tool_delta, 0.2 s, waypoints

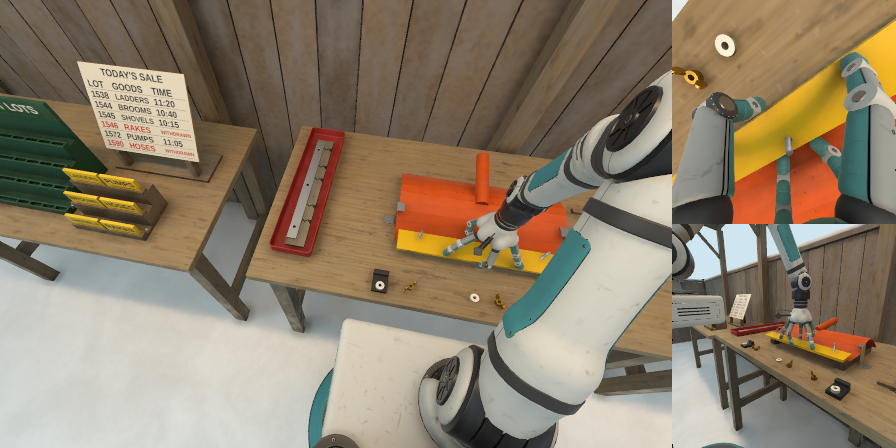R 408 768 396, -1 100 0, 20 0 98, 71, tips 0 -47 147, 94 -30 142, 26 33 146, -25 33 146, -102 -34 138. Base. Camera 833, 0 85 53, 100 0 0

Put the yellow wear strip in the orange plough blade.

R500500496500499500499t500500500i498500501m500500500r500500500l499499499 B500500500
